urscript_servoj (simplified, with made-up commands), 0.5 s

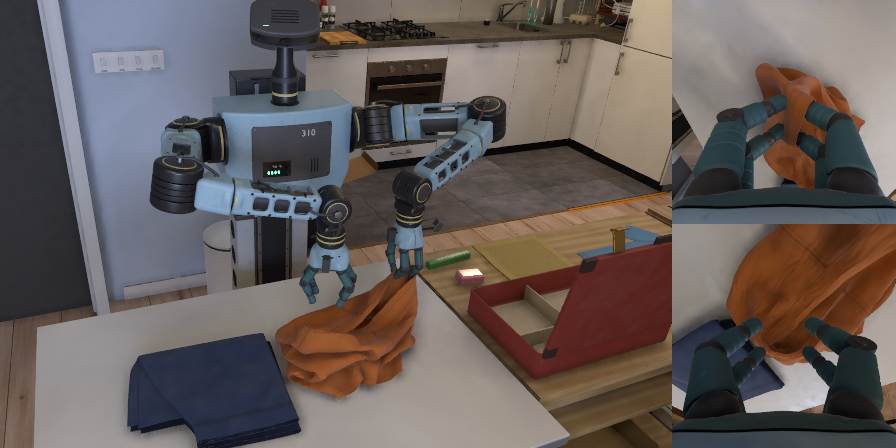R joints 95 19 -102 104 93 -79 25, 393 -3 922, -1 0 -100, 51 86 -1, 44, tips 18 -30 131, 19 29 131, -19 30 131, -19 -30 131. L joints 114 62 -126 135 -92 72 70, 342 207 911, 0 0 -100, 100 0 0, 0, tips 19 8 128, 19 -3 127, -19 -5 128, -19 7 129. Torso joints 693. Base. Camera 1398 -405 1677, -82 34 -47, 36 93 4
right: servoj([1.6666, 0.3262, -1.7821, 1.8224, 1.6205, -1.3780, 0.4422])
right: rq_move(155)
right: set_thumb([0.018, -0.030, 0.131])
right: set_index([0.019, 0.029, 0.131])
right: set_middle([-0.019, 0.030, 0.131])
right: set_ring([-0.019, -0.030, 0.131])
left: servoj([1.9899, 1.0848, -2.1973, 2.3565, -1.6136, 1.2565, 1.2218])
left: rq_move(255)
left: set_thumb([0.019, 0.008, 0.128])
left: set_index([0.019, -0.003, 0.127])
left: set_middle([-0.019, -0.005, 0.128])
left: set_ring([-0.019, 0.007, 0.129])
set_torso([0.693])
set_base([0.000, 0.000, 0.0000])

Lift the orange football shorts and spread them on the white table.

right: servoj([1.6131, 0.2513, -1.8026, 1.6973, 1.5808, -1.3538, 0.8404])
right: rq_move(157)
right: set_thumb([0.018, -0.030, 0.130])
right: set_middle([-0.019, 0.029, 0.131])
right: set_ring([-0.019, -0.029, 0.131])
left: servoj([1.9895, 1.0849, -2.1974, 2.3560, -1.6128, 1.2568, 1.2214])
left: set_thumb([0.018, -0.014, 0.115])
left: set_index([0.019, 0.027, 0.103])
left: set_middle([-0.019, 0.027, 0.103])
left: set_ring([-0.019, -0.027, 0.103])
set_base([0.000, 0.000, 0.0001])
